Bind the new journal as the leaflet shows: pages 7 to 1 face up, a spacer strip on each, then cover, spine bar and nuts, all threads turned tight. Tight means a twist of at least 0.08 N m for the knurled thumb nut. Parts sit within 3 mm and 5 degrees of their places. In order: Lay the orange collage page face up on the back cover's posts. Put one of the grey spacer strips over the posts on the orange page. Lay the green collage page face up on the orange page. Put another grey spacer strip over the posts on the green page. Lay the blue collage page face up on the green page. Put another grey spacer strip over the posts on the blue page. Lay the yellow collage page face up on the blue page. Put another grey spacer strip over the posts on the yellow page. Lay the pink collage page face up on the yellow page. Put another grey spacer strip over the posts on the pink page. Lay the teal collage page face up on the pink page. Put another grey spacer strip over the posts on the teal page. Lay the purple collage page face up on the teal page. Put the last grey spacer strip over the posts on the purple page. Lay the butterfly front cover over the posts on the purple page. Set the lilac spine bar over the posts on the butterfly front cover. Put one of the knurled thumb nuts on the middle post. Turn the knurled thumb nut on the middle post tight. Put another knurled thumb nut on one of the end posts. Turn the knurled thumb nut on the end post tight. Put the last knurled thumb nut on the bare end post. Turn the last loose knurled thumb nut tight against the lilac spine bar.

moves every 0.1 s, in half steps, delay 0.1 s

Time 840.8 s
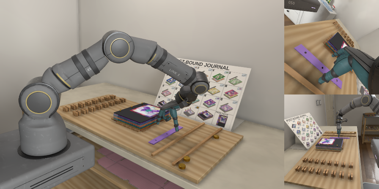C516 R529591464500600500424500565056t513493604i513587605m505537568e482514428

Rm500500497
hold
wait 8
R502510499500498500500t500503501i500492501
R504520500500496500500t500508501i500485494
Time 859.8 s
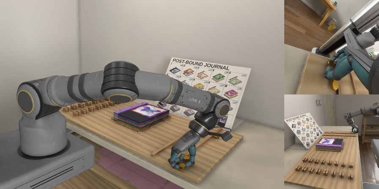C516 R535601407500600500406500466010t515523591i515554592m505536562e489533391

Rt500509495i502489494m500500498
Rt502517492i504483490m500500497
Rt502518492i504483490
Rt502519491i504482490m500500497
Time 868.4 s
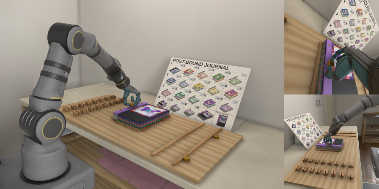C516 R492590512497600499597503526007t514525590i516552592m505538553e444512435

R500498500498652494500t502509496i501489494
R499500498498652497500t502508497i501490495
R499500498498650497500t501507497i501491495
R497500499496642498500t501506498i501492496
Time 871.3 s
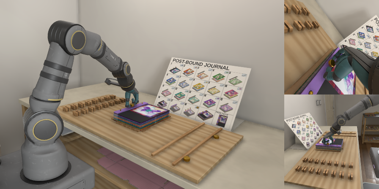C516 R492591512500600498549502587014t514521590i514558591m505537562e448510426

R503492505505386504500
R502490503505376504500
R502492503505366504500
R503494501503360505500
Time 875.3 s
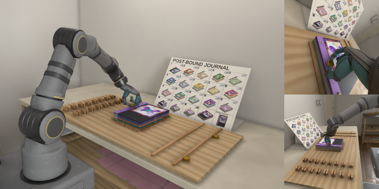C516 R492590512499600500598501482007t514525590i518552592m505538552e445516443

R499498498499646498500t503510496i501492495
R499498498497638499500t502509497i501493496
R499498498497600499500t501508497
R499498498497556499500
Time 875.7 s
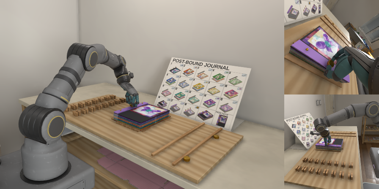C516 R492590512500600501555501417008t516525590i515552592m505538552e451530459

hold
hold
Rt502509497
hold
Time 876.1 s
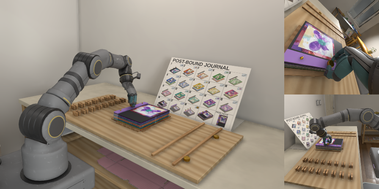C516 R492590512500600500534500406008t516525590i515552592m505538552e453536463

hold
R502496499500494500500t501505498i501496498
R503496498500480500500t499500500i500499500
R503498498500444500500t499499500i500501500
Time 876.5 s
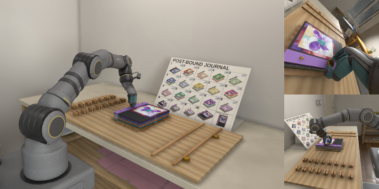C516 R492590512500600499534499406008t516525590i515553592m505538552e453536463

R503498498500408500500t500498500i500501500
R503498498500378500500t500497500i500502499
R502498496500364500500t500497500i500503499
R501498497500360500500t499497500
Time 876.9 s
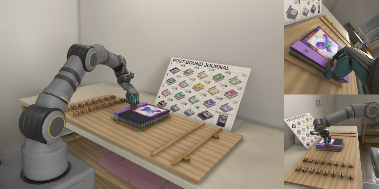C516 R493590512500600500562500421011t516523591i515554592m505538552e449526456

R499498498500358500500t499499499
R500498500500358500500t499500500m500500502
R500498500500360500500t499501500m500499505
R500498500501366502500
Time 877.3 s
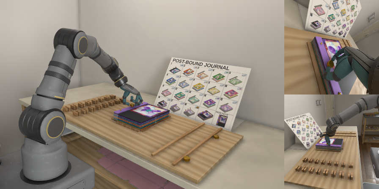C516 R493590512500600499600500497015t515520590i515557591m505538553e444514441

R500498500501374502500m500500505
R503498501503382501500m500500505
R506498501504390500500i500501500e535498458
R507498503503396498500
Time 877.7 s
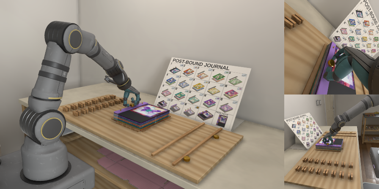C516 R492591512499600498577502564014t515521590i514558591m505537559e443510430

R507496503504398500500i500500501
R505494504503396501500
R503492505504390502500m500500501
R503490505505378504500
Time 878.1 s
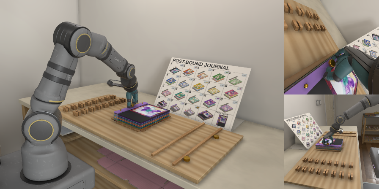C516 R493591512501600497529502596014t514521590i514558592m505537561e453512424

R503492505503368505500i500500499
R504494502503362505500
R503496501502360503500
R502500499500358504500
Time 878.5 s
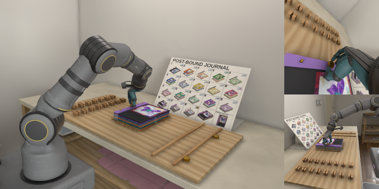C516 R492590513501600499461502592014t514521590i514558591m505537562e472523422

R501502497499358503500
R501504497499358503500
R500504496498366504500
R498504497497402502500
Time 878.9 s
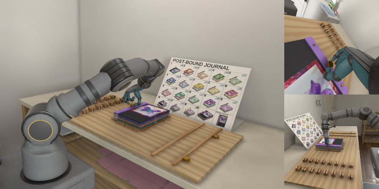C516 R493589513501600501407501537014t514521590i514558591m505537562e482539436

hold
hold
R500500496
R501500497498498501500
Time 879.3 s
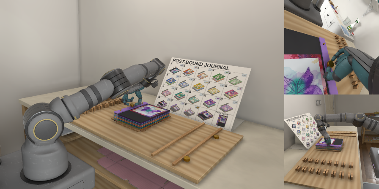C516 R492590513500600501400500497014t514521590i514558591m505537562e480548449

hold
hold
hold
R500498500500502500500t500505500i500496500
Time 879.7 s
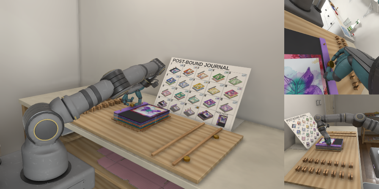C516 R492590513500600500400500495014t514521590i514558591m505537562e479549450

R500498500500504500500
R502498499500508500500i500496500
R500498500500518500500t500500499i500499500
R500498500500554500500t500507497i501494497m500499498
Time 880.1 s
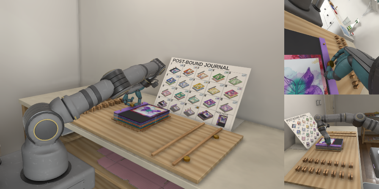C516 R492590513500600500400500498009t514523591i515554591m505537562e480548449

R503498501502592499500t502514493i503487493m500500497
R502498499500624500500t502519490i503484490m500500497e513416373
R502498499500638500500t502518491i503484491m500500497
R501498497501644502500t503520490i502482490m500500497
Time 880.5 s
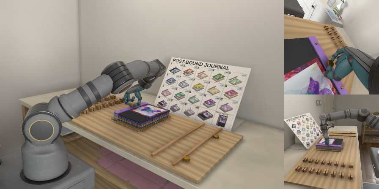C516 R493590513501600500411501545008t514525590i517553591m505537559e482540437

R501498497501646502500
R502500496501646502500t503519489m500500497
R502500496500642500500t503518490i504484490
R502502496500630500500t502517491i503485491m500500498
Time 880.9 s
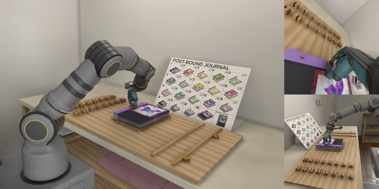C516 R493590513500600499471501596007t514525591i515553591m505537556e474524422

R501502494502618499500t502516491i503486492m500500498
R501502494502608499500t502515492m500501498
R500500496502600499500i501486493
R499500498502598499500t504515492i501485492
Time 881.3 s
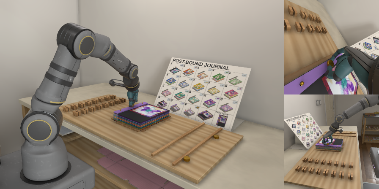C516 R493590512500600499536501593007t513525590i517554591m505537553e454512424

R499500498500598500500t504517491i501484491
R501500497502606499500
R501498497501616497500
R500498500500630496500
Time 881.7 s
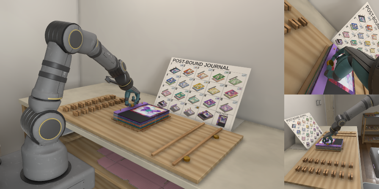C516 R493590512498600500580502561008t515525590i516554591m505538553e444510429

R500498500500638496500
R500498500500644496500
R500500500498646497500
R500500500498646497500e530574606
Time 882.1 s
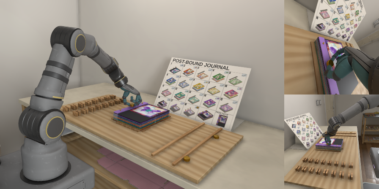C516 R493590512499600501599501490008t515525591i516553591m505538553e444514440

R500500500496646498500t502516492i501485492
R500500500497646499500
R501500502497640499500
R501500502497604499500t505515493i495488493
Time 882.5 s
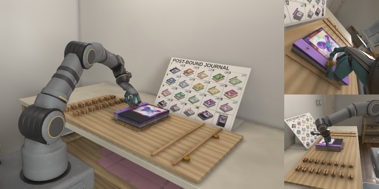C516 R492590512500600501561501421006t511525590i523551591m505538553e448526456

R502500499497560499500t508513493i494490493
R501500497498526501500t508512494i496490494
Ri500490495
Rt504512494i500491495
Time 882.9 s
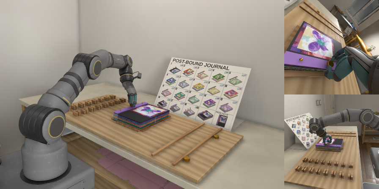C516 R492590512500600500530500404008t515524591i516553591m505538553e452537464

Ri501491495
Rt502512495
R502498499500500500500
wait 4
R502500499
hold
hold
R503500498500494500500t501509496i501493497
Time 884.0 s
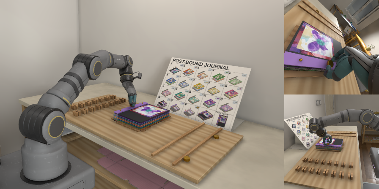C516 R492590512500600500529500404008t516524591i515553591m505538553e452537464

R503500498498480501500t500503499i500497499
R505500497498444501500t500499500i500501500
R505500497498406501500t500499500
R502498496500376500500t500498500i500502500
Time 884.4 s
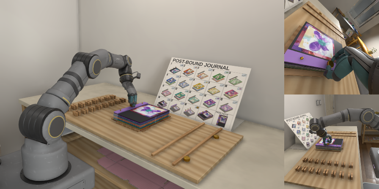C516 R492590512500600500539500408009t516524591i515553591m505538553e451535463

R501498497500362500500t500497500i500503500
R501498497500358500500
R499498498500356500500t499498500
R499498498500356500500
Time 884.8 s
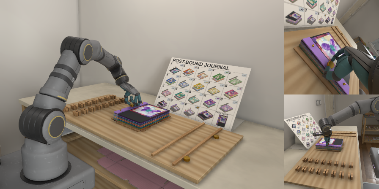C516 R493590512500600500589500454014t517520591i515556591m505538553e446520450

R500498500500356500500t499501500i500501500m500499503
R500500500500362500500t499501500m500499506
R500500500502370499500t499501500m500499506
R500498500503380501500m500500505
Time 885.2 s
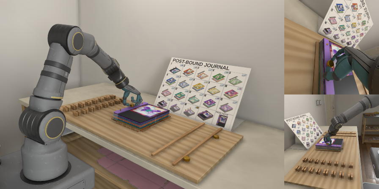C516 R493590512499600499598501522014t516520591i515557591m505537555e443512435

R503496501503390501500m500500504
R506496501504396500500i499500500
R507496503504398500500t499500500e568512466
R505496504504394500500
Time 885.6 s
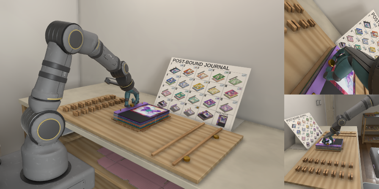C516 R492591512499600497558503582014t515521591i514558591m505537562e445510428

R503494505506388501500
R502490506504378502500
R502490506505368504500
R502492503505362504500
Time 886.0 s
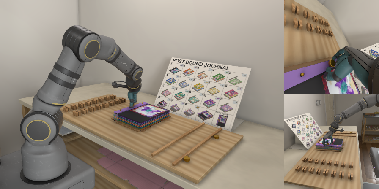C516 R493591512501600498501502600014t514521591i514558591m505537562e460515423

R503496501503358505500
R502500499502356503500
R501502497499356503500
R501504497498358501500
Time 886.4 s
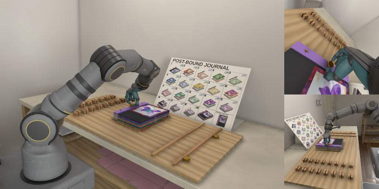C516 R492590513501600500430501572014t514521591i514558591m505537562e478529428

R500504496498362501500
R498504497497398502500
R498502497497440502500
hold
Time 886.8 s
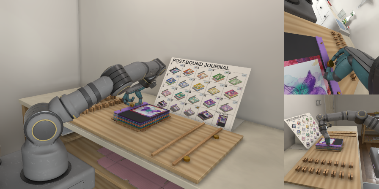C516 R493590513501600501401501512014t514521591i514558591m505537562e480545446

hold
hold
hold
R500500500500502500500t501505499i501495500
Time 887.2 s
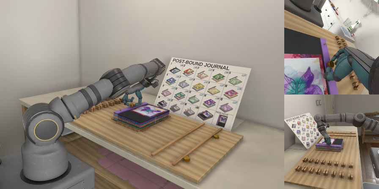C516 R492590513500600500400500495014t514521591i514558591m505537562e479548450

R500500500500504500500
R500500500500508500500t500505500i500495500
R500498500500518500500t500501499i500498499
R502498499500554500500t501509496i502491495m500500498
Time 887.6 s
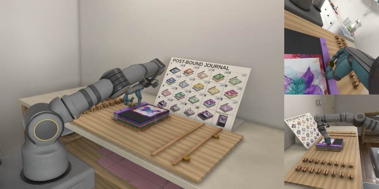C516 R492590513500600500400500497009t515524591i515554592m505537562e479548450

R502498499500592500500t502516492i503485491m500500497
R502498499500624500500t502518491i503483490
R501498497500638500500t502519490i502482489m500500497
R502498496500644500500i501483490e454394392
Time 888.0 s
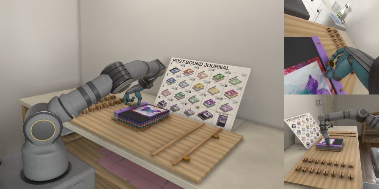C516 R493590513501600500407501536007t514525590i518552591m505537559e481539438

R502498496500646500500t503517491i501484491m500500497
R502500496501646502500t503516491
R502500496502642499500t502515492i502486492m500500497
R502502496502632499500t502513493i502487493
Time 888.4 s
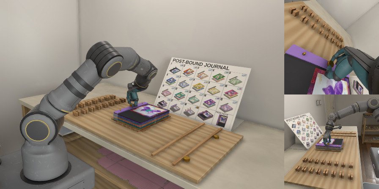C516 R493590513500600499460501592007t514525591i516553592m505537556e472522423

R501502494502622499500t502512494i501488494m500500498
R501500494502610499500i500489494m500501498
R501500494502604499500t502511495i500489495
R501498497502600499500
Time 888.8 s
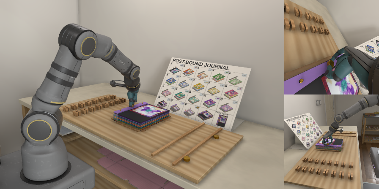C516 R493591512500600498529502596007t515525590i515553591m505537553e453512425

R501498497502602499500t502513494i502486493
R501498497502608499500
R502498496501618497500
R503498498501630494500
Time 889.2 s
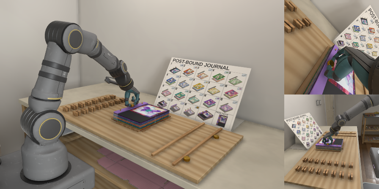C516 R493591512498600498575502566007t515525590i515553591m505538553e443510430

R502498499501638494500
R502498499501644494500
R502498499500646496500
R500498500498646497500t501513494i502488494e528574603
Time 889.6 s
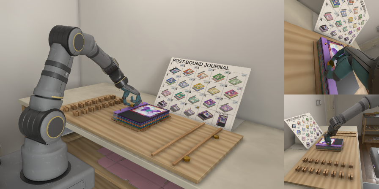C516 R493590512498600500600502499008t515525590i515552591m505538553e443514441

R500498500498646497500
R499500498499646498500t501512495i502490495
R499500498499640498500t501511495
R499500498497604499500i502491495
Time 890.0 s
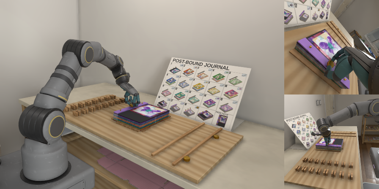C516 R492590512500600501568501427008t515525591i515552592m505538553e448526457

R499500498497560499500t502510495
hold
Rt501510496i501491496
hold
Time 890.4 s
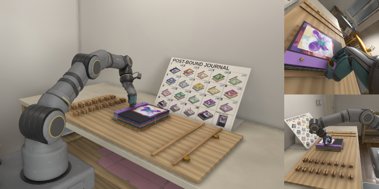C516 R492590512500600500530500404008t515525590i515552591m505538553e452537464

hold
R502498499500494500500t500506498i501495498
R502498499501480502500t500501500i500499500
R503498498501444502500t500499500i500501500
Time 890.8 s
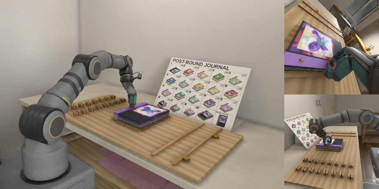C516 R492590512500600499529499404008t515524590i515552592m505538553e452537464

R503500498501406502500t500498500i500502500
R503498498500376500500t500497500i500502499
R501498497500362500500t500497500i500502499
R501498497500358500500t499497500i500502500
